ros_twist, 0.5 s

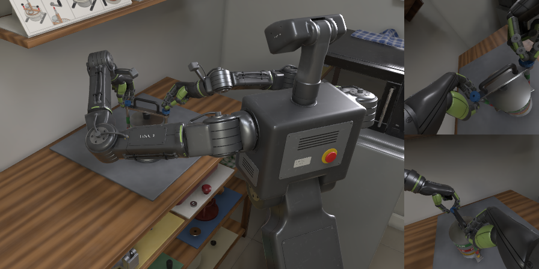R 434 243 233, 2 71 -70, 100 -2 0, 0, tips 16 40 124, 24 50 125, 6 46 122, -10 42 61, -21 41 55. L 533 366 215, 1 0 -100, -76 65 -1, 21, tips 16 -29 123, 25 -71 126, 4 -60 124, -10 -41 57, -22 -41 52. Base. Camera -716 611 933, 76 -33 -56, -37 -93 5

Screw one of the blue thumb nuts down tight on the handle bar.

right_twist: {linear: {x: -0.001, y: -0.001, z: 0.000}, angular: {x: 0.00, y: 0.00, z: 0.00}}
right_gripper: {position: 0.000}
right_thumb: {thumb_x: 0.000, thumb_y: 0.000, thumb_z: 0.000}
right_index: {index_x: 0.000, index_y: 0.000, index_z: 0.000}
right_middle: {middle_x: 0.000, middle_y: 0.000, middle_z: 0.000}
right_ring: {ring_x: 0.000, ring_y: 0.000, ring_z: 0.000}
right_little: {little_x: 0.000, little_y: 0.000, little_z: 0.000}
left_twist: {linear: {x: -0.001, y: -0.001, z: 0.001}, angular: {x: 0.00, y: 0.00, z: 0.00}}
left_gripper: {position: 0.032}
left_thumb: {thumb_x: -0.003, thumb_y: 0.004, thumb_z: 0.002}
left_index: {index_x: -0.003, index_y: 0.004, index_z: -0.002}
left_middle: {middle_x: 0.003, middle_y: -0.017, middle_z: 0.002}
left_ring: {ring_x: 0.000, ring_y: 0.001, ring_z: 0.012}
left_little: {little_x: 0.001, little_y: 0.002, little_z: 0.012}
cmd_vel: {linear: {x: 0.000, y: 0.000}, angular: {z: 0.000}}
